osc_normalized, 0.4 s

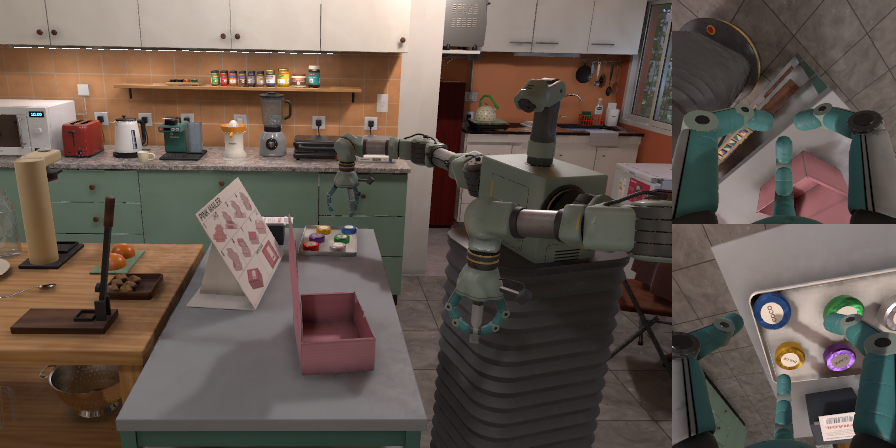R 282 -743 100, 0 0 -100, 85 53 0, 91, tips 0 -54 147, 46 27 147, -47 27 146. L 349 302 151, 0 0 -100, 53 85 0, 23, tips 0 20 133, 17 -10 133, -17 -10 133. Base. Camera 895 1152 693, -28 -91 -31, -96 28 2

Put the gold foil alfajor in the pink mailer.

[0.175, -0.071, 0.062, -0.013, -0.011, -0.222, -0.29, 0.000, 0.000, 0.000, 0.000, 0.000, 0.000, 0.000, 0.000, 0.000, -0.003, 0.000, 0.001, 0.000, 0.000, 0.000, 0.67, 0.000, 0.000, 0.000, 0.000, 0.000, 0.000, 0.000, 0.000, 0.000, 0.000, 0.000, 0.000]
